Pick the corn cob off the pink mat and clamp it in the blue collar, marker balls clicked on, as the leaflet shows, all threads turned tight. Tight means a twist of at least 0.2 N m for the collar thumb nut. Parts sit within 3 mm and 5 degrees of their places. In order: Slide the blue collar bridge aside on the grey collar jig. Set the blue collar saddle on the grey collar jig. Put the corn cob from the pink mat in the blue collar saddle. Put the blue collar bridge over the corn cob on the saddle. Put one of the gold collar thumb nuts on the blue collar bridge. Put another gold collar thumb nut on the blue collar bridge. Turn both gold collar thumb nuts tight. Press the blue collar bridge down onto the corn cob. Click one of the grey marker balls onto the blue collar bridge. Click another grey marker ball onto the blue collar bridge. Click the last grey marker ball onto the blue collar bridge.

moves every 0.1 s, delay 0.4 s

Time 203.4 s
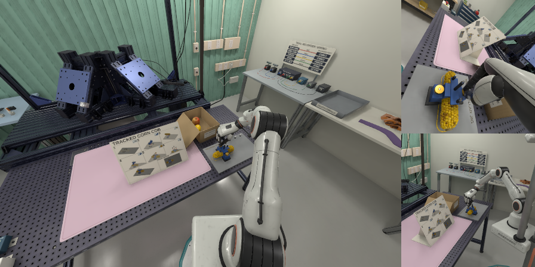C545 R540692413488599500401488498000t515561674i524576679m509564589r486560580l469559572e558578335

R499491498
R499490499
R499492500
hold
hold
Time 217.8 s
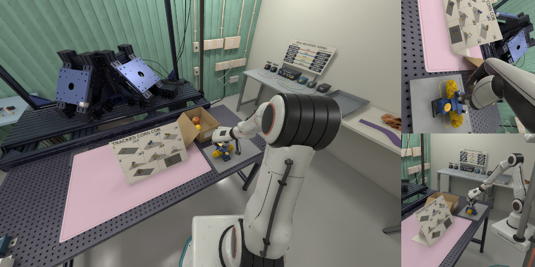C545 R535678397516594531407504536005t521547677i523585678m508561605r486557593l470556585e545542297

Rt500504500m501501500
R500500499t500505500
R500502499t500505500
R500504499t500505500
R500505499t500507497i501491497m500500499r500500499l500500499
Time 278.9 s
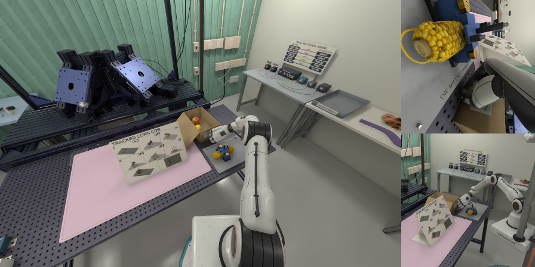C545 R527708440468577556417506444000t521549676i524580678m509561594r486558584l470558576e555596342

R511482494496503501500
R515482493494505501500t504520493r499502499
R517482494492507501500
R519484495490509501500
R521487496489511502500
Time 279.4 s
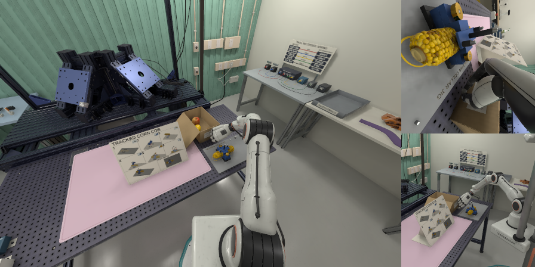C545 R529703438469577555417506445001t520550676i524581678m510563589r486560580l469559572e556592340

R522490497488512502500t505519494
R521491498487512502500
R522491498487513502500
R522491497487513502500
R521492497487513502500
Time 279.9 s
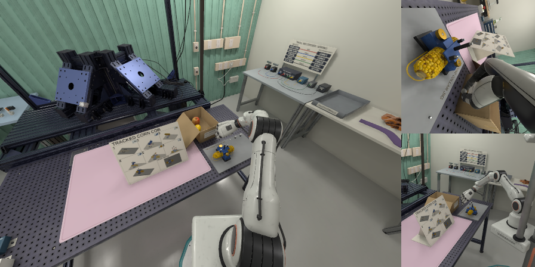C545 R539695435475585546409496459001t520550676i524581678m510564589r485561579l469559572e560587337

R520493497487513501500
R519495496487512501500
R518497494487513502500
R517499493487513502500
R516500492487513502500
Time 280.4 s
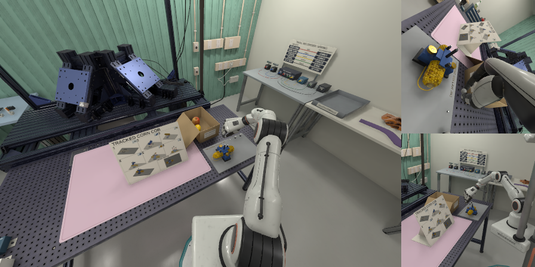C545 R552691433481594529402484485001t521550676i524581678m510564589r485561579l469559572e565590337

R516500492487513501500
R515501492487512501500
R516500493487513501500t505520493
R516501492487513502500
R516501492487513502500
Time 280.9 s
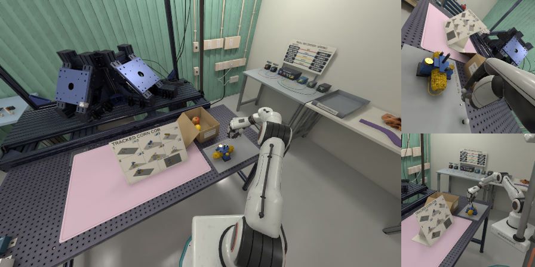C545 R562690429482598508403480514001t521550676i524581678m510564589r485561579l469559572e570593336

R516502492487513501500
R516502492487513501500t500512496i502488495
R515502491487512502500i501488495
R512502493490510501500t498496503i499503503m499498517r501496514l501496513
R505501496495505500500t498497503
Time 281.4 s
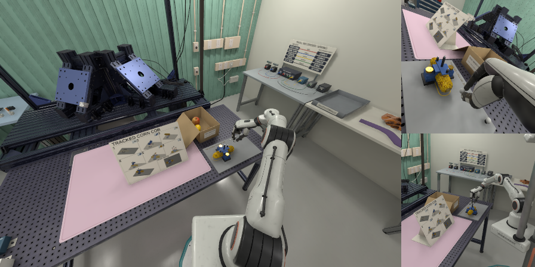C545 R570691424477597488411484542000t524558674i525574676m510564589r485561579l469559572e574597336

Rt499499502i500500502r500497512
Rt499504500i500497500
R500499499500500500500t500504499i500495498m500499500
Rt501512496i502487495m500500496r500501497l501501497
Rt501513496i502486495m500500497r500500497l501500497
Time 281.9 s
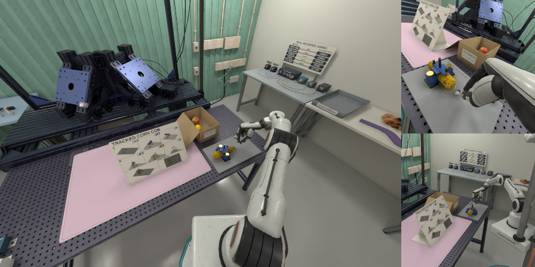C545 R576693420471592474421493561000t522555676i524576678m509562602r486557590l470555582e578601335

R499499498500502500500t501504498i501496498r500500498
R499500498499505501500t500491500i498512501m500500502r500500501l500499501
R499500498499508502500t500483500i498515500m500500503r500500503l500500502
R498501497498511502500i498517501l500500502
R498501496497514503500i499510500
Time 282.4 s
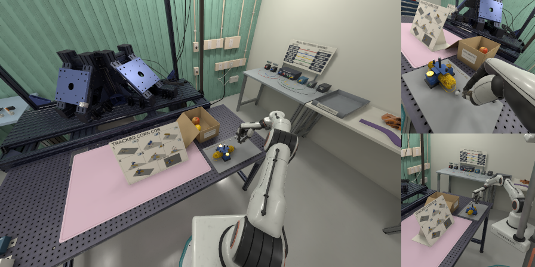C545 R577693420471592474421493561000t521558676i524574678m509562603r486557591l470556583e578602335

R498502496497517503500t500497500
R498502496497518503500
R498501495497517503500
R498502495497517503500
R498502496497517503500
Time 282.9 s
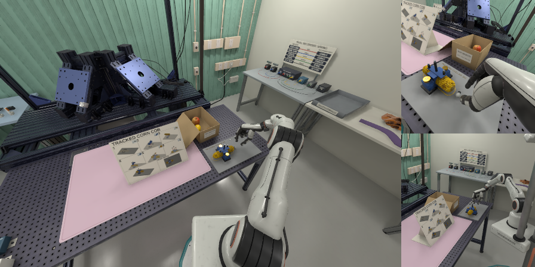C545 R576693419463590476433493574013t521541676i522590678m509562606r486557594l470555584e579595332

R498502495496517503500
R497502495496518503500
R497502495497518503500t500501500
R497502495497517503500i500501500
R497502495497517503500
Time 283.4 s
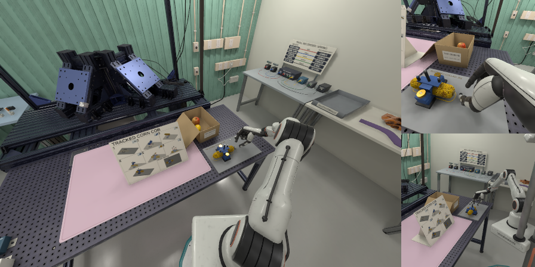C545 R574695418451586485462495592015t521541676i522591678m509562606r486557594l470555584e579584327

R497503495497517503500m499500500
R497503495496516503500
R497504495497514503500
R496506496497512502500i500501500
R496507496498509501500
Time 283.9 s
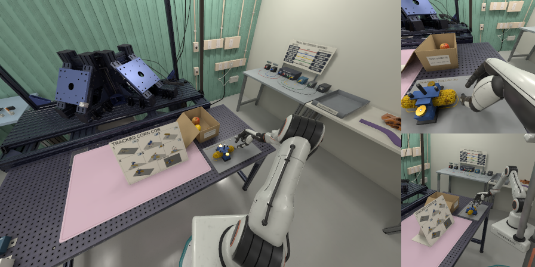C545 R572696416442581497495500600014t521541676i522591678m509562606r486557594l470555584e577575323

R497505497499505500500
R499503498499503500500i500501500
Rm499499499
R499500499
Ri500501500
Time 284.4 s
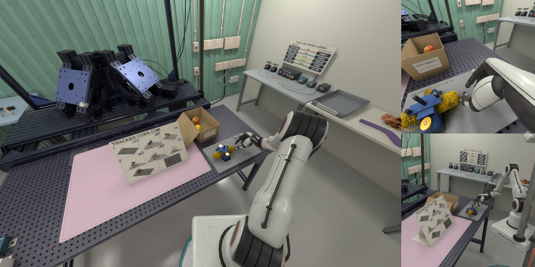C545 R571700415438578508521506598014t521541676i522591678m508562606r486557594l470555584e574570321

Ri500501500m499500500
Ri501501500m498500500
Rt501499501m499500500
R499499499i501501500m499500500
Ri502501501
R498499499i502501500m499500500
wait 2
R502500499m499500500
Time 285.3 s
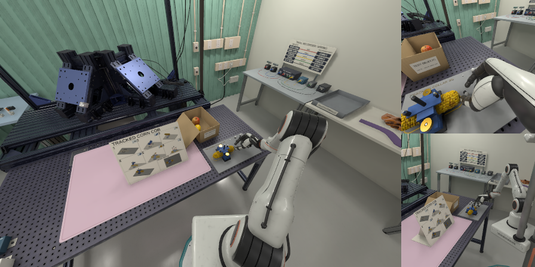C545 R570701414438578509523507597014t521542677i525592678m506562606r486557594l470555584e574570321

R505501499501500500500t502498500
R504503499t501499500
R501506500t500500499
R499508500t499501500
R498508499i500501501m499500500
R496506498i501501500
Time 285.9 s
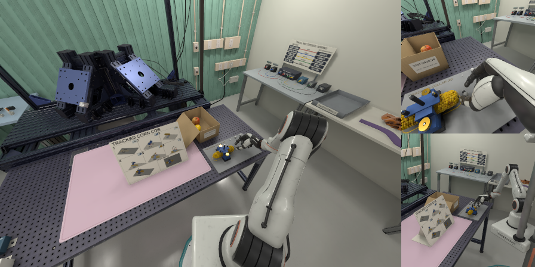C545 R572701414438578510523506597015t522541677i527592678m505562606r486557594l470555584e575570321

R496504498
R497501498m499499500
R498500499
Rm499500500
hold
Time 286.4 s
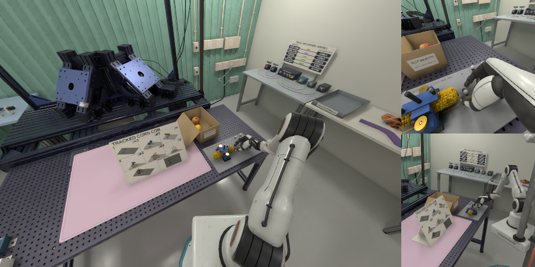C545 R570705414438578510523506597014t521541677i528592678m504562606r486557594l470555584e575573322

Ri501500501m499500500
R500499499m499500500
Rm498500500
R501498499
R501497499
R502495500i500500499
R503493500m499500500
R505489501
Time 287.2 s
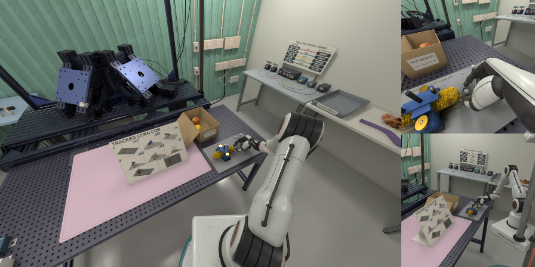C545 R570706414438578510523506597014t521541677i530592679m502562606r486557594l470555584e575573323

R507486503
R510483507499499498500
R513481512499498497500
R516481515499498496500
R517483515499498496500
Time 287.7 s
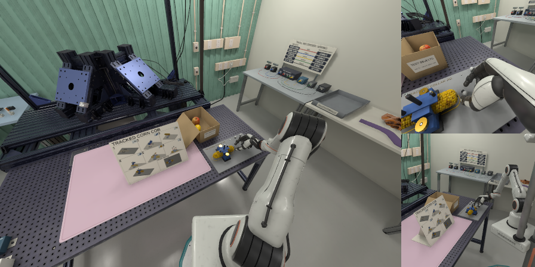C545 R572702415438578510523506597014t521541677i531592678m502562606r486557594l470555584e575572322

R513486512500498497500
R508491508500499498500
R503495503
hold
hold
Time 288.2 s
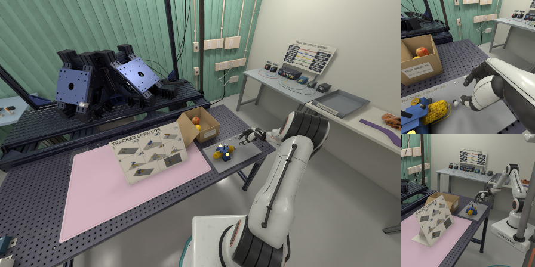C545 R581693422443582507520507598014t521541677i531592678m502562606r486557594l470555584e575570320

hold
Rt500498500i502502501m498500500
Rt500486503i501517504m498500512
Rt500467503i507534504m498514542
Rt500455500i510548499m501549565
Rt501462497i506535496m499582557
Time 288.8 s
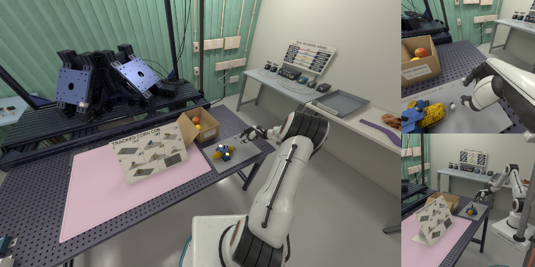C545 R582692423444582506520506598014t521541677i531592678m502562606r486557594l470555584e575571321

Rt500473495i501522495m496566529
Ri497508497m504540505
Ri497504499m504515499
Ri498502499m505507499
Ri497504499m503501500
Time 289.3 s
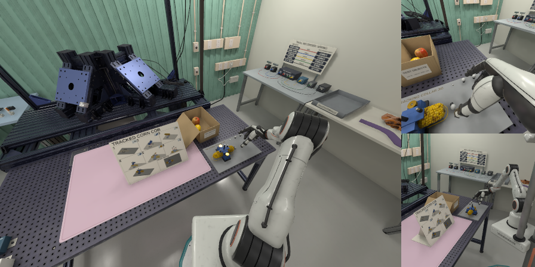C545 R582692423444582506520506598105t521497679i541641679m499607673r486557594l470555584e575571321

Ri495504499m501479499
Ri491504498m499439481
Ri491501499m500421447
Ri491501499m502443436
Rm502475455
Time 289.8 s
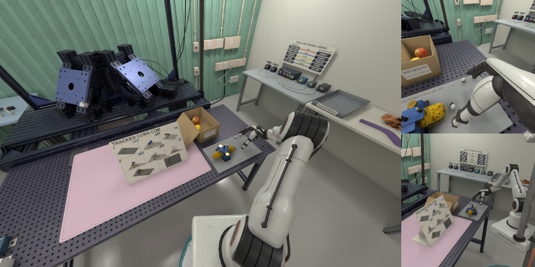C545 R582692423444582506520506598136t521484675i536645678m506649678r486557594l470555584e575571321

Rm500495483
Ri498501499m501498491
hold
Rt500505501i499495501
Rt500511502i500493501
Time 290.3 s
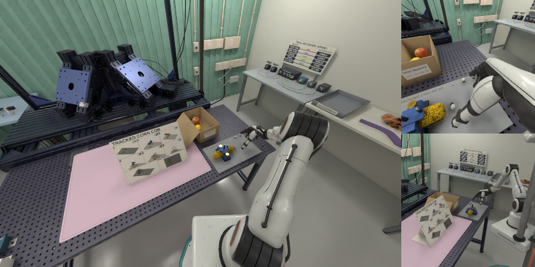C545 R582692423444582506520506598100t521484675i523647677m507564615r486557594l470555584e575571321

Rt500513501i500492500
Rt500513500i500494498
Rt500511500i500497498
Rt500512500i500495499
Rt500512500i500490500
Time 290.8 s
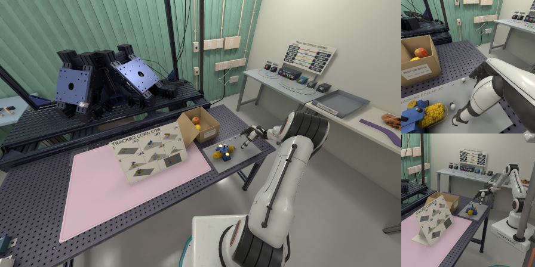C545 R582692423444582506520506598089t521489676i521637680m508562606r486557594l470555584e575571321

Rt500511500i500489500
Rt500510500i500489500
Rt500510500i500489500
Rt500510500i500489500
Rt500509500i500488500
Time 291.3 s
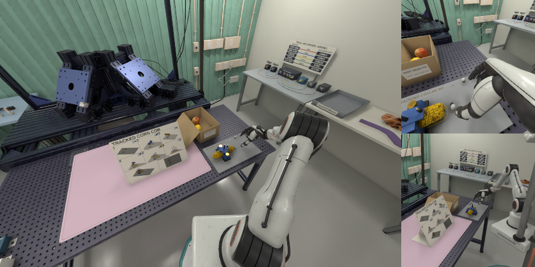C545 R582692423444582506520506598064t521509677i522626678m508562606r486557594l470555584e575571321

Rt500509500i500488500
Rt500509500i500488500
Rt500510500i500487500
Rt500510500i499494500
Rt500504500i500494500
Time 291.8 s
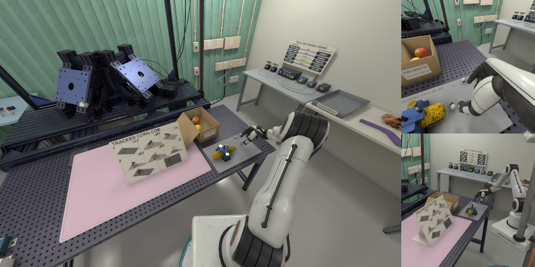C545 R582692423444582506520506598039t521525677i522608678m508562606r486557594l470555584e575571321

Rt501507499i501491498m500500498r500500498l500500499
Rt500501500i500497500m500500499r500500499l501500500
Rt500503499i500496499
Rt501510498i501491498m500500497r500501497l501501498
Rt500501500i499502500m500500501r500500501l500500501
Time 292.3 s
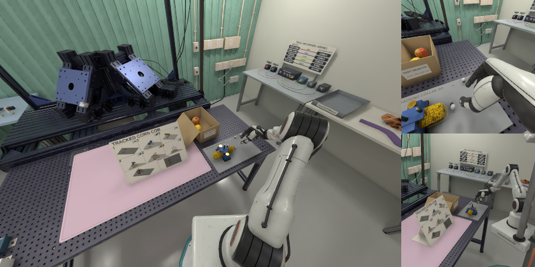C545 R582692423444582506520506598019t521538677i522594679m509562606r486557594l470555584e575571321

R499500498l500500501
R497502497
R493504493500500501500
R489508489501499502500
R487511486501499503500i500501500m499500500
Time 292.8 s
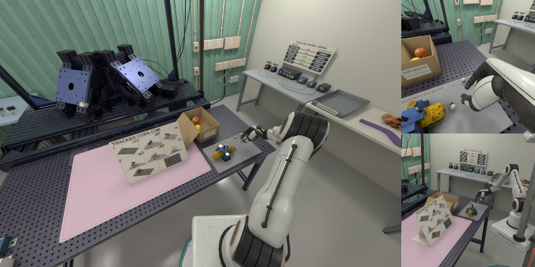C545 R582692423444582506520506598005t522546675i523584677m509562603r486557592l470556583e575571321

R486512485501500504500
R486512486501500504500
R488512489500499503500
R491511493500499502500i501501500
R493510496
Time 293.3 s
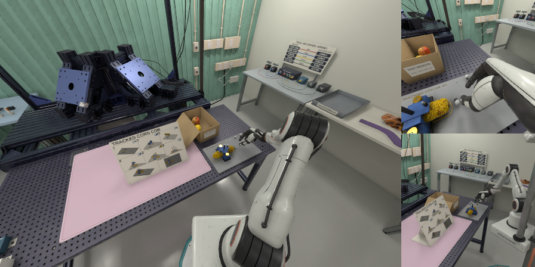C545 R578695419441581506519506598013t522542676i522591678m509562606r486557594l470556585e575571321

R495509497m499499500
R496508498
R497506499
R497504499m499500499
R498503499i500501500
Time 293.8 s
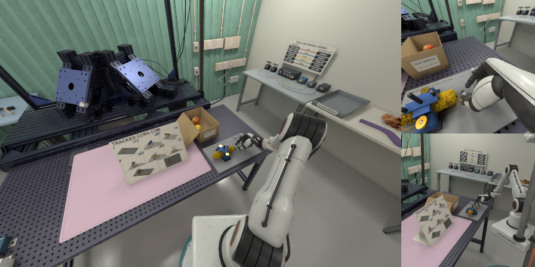C545 R572702415438578506518506598014t522541676i523591678m508562606r486557594l470556585e576573322

R498502498m499500499
Ri501501500m499500500
R499499499m498500500
Ri501501500
Ri501501500
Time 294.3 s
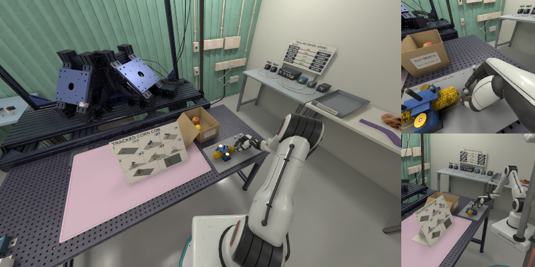C545 R570706414438578506518506598014t522541676i524591678m507562606r486557594l470556585e576575323

hold
R501499500i501501500m499499500
R502499500
R503499500m498500500
hold
Ri501501501
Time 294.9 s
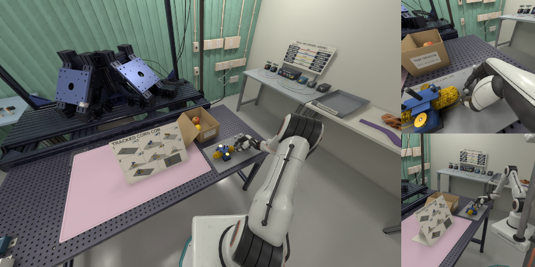C545 R570706414438578506518506598014t522541676i526591678m505562606r486557594l470556585e576575323

hold
Rt500504500i499500500
Ri499499500
Rt500504500m499500500
Rt499504500i500499500
Ri501498500m498500500
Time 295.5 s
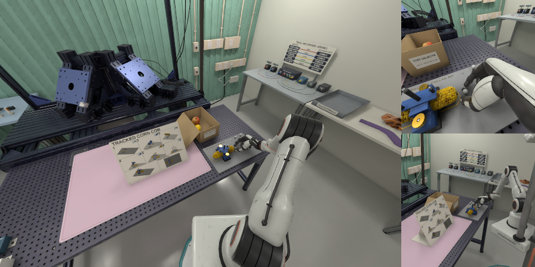C545 R571706415438578506518506598014t522541676i529592678m503562606r486557594l470556585e577575323

Rt500503500
Rt500504500i501499500m498500500
Ri500499500
Rt500504500
Rt500504500
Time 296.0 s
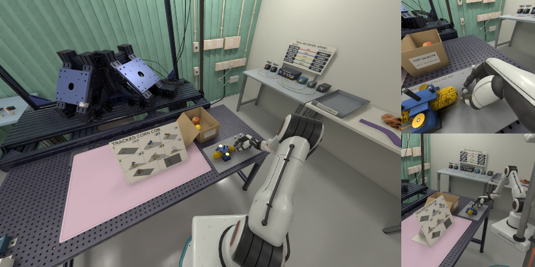C545 R571706415438578506518506598007t521548676i529590678m502562606r486557594l470556585e577575323

Ri500499500
Rt500504500i498498500m501500500
Rt500504500i497498500m502500500
Rt500499500i495500499m503500500
Rt500504498i496494498m503500499r500500499l500500499
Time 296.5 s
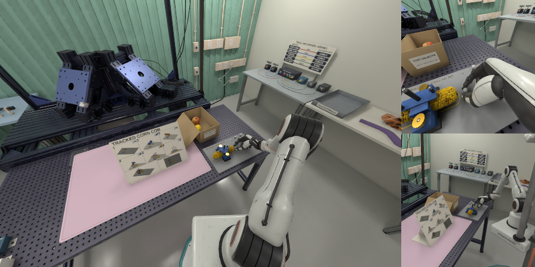C545 R571706415438578506518506598001t521553677i530589679m502562606r486557594l470556585e577575323

Rt501510496i498489496m503500496r500500496l501500496
Rt501514495i500485495m502499495
Rm502500495r500500496l501501496
Ri500487496m501500495r500500496l501501496
Rt501512496m501500496r500500496
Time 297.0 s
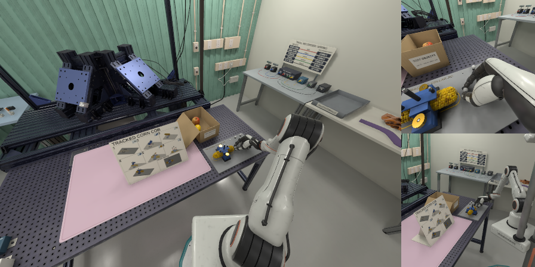C545 R571706415438578506518506598000t521555676i526588678m505561604r486557594l470556584e577575323

Rm501500496r500501496l500501497
Rt500512496m501500496r500501496l500501497
Ri500487496m501500496r500501496l500501497
R500499499500499500500m501501496r500501496l500501497
R501499499500498500500
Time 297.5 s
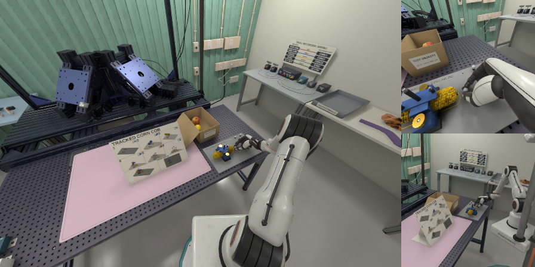C545 R571706415438578506518506598000t521556676i525587678m508561597r486557587l470557578e577575323

R504498499500495500500i501486496m500502498r499502498l500501498
R507497499500490500500
R509497499500486500500t500512496m500502498r499502498l500501499
R510498498500484500500
R511499498500483500500
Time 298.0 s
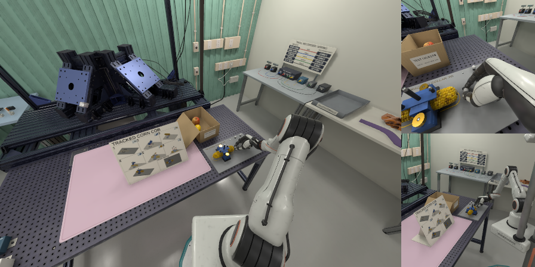C545 R571706415437578505515506599000t519556676i524587677m509562591r486558581l469558574e577575323

R511499498500483500500
R510499498500483500500
R510499498500483501500
R510499498500483501500
R511499498500483500500
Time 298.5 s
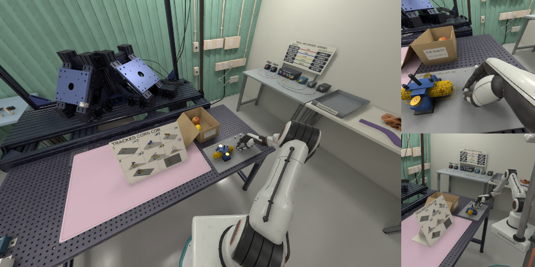C545 R577705413439578487487507599000t517556675i523587678m509564589r486560580l469560572e582584326

R510499498500484500500
R508501498500485501500
R505502498500488501500
R503502498500492500500
R501501498500496500500t500512496r500501499
